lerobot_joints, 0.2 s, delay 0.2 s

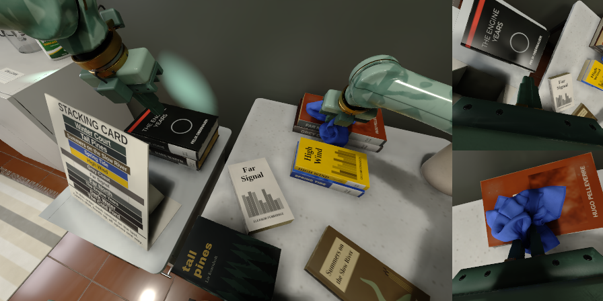R joints 98 42 -85 95 83 -92 96, 675 -237 823, 50 -10 -86, -21 -98 0, 11. L joints 148 55 -119 124 123 -77 86, 505 200 946, 29 -20 -94, -4 -98 20, 0. Torso joints 169. Base. Head 9 52. Camera 222 11 1193, 61 9 -78, 15 -99 0
{"right_j1.pos": 97.9, "right_j2.pos": 41.8, "right_j3.pos": -84.5, "right_j4.pos": 95.0, "right_j5.pos": 82.7, "right_j6.pos": -92.4, "right_j7.pos": 95.6, "right_grip.pos": 10, "left_j1.pos": 147.9, "left_j2.pos": 55.0, "left_j3.pos": -118.5, "left_j4.pos": 124.4, "left_j5.pos": 122.8, "left_j6.pos": -76.6, "left_j7.pos": 86.3, "left_grip.pos": 0, "t1.pos": 168.6, "forward.pos": 0.0, "left.pos": 0.0, "turn_left.pos": 0.0, "pan.pos": 8.6, "tilt.pos": 51.6}

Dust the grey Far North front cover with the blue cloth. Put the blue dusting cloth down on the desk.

{"right_j1.pos": 98.3, "right_j2.pos": 28.0, "right_j3.pos": -84.3, "right_j4.pos": 82.1, "right_j5.pos": 82.0, "right_j6.pos": -93.2, "right_j7.pos": 96.4, "right_grip.pos": 6, "left_j1.pos": 147.9, "left_j2.pos": 54.9, "left_j3.pos": -118.5, "left_j4.pos": 124.2, "left_j5.pos": 122.8, "left_j6.pos": -76.5, "left_j7.pos": 86.2, "left_grip.pos": 0, "t1.pos": 168.5, "forward.pos": 0.1, "left.pos": -0.1, "turn_left.pos": 0.0, "pan.pos": 8.6, "tilt.pos": 51.6}
